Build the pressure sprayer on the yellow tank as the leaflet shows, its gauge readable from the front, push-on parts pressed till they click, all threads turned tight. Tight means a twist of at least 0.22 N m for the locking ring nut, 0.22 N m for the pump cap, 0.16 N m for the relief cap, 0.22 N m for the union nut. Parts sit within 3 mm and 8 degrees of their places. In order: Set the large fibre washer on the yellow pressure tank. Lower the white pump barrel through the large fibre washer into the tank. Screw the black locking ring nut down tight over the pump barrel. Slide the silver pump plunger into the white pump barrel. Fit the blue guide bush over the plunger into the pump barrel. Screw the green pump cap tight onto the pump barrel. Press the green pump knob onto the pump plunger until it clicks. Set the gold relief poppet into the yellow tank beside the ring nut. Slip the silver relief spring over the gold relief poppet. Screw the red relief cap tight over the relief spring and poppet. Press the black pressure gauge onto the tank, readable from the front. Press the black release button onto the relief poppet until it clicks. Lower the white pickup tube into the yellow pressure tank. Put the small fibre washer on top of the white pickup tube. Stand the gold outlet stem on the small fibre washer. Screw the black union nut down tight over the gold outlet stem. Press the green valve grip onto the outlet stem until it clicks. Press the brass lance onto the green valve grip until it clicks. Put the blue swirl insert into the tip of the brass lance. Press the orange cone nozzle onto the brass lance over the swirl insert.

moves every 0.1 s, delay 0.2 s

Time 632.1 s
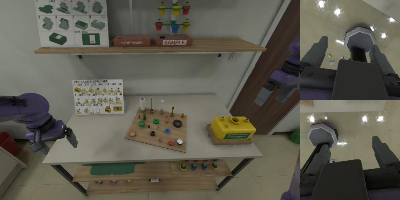C538 R623580347500600499598500520094e567518285 L412617318500600500596500528094e424514250 E489538

B500500497
B500500491
R500500500 B500500483
B500500476
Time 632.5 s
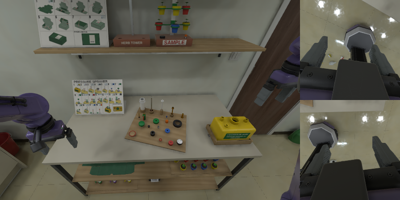C538 R623580347500600499598500520094e567518285 L412617318500600500596500528094e424514250 E489538

R501500499 B500500469
L502500500 B500500462
R501500499 B500500456
R501500499 B500500450
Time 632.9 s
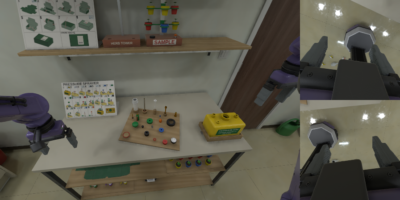C538 R623580347500600499598500520094e566518286 L412617318500600500596500528094e424514249 E489538

B500500444
R501500499 L500499501 B500500439
B500500434
R501500499 L501499500 B500500429
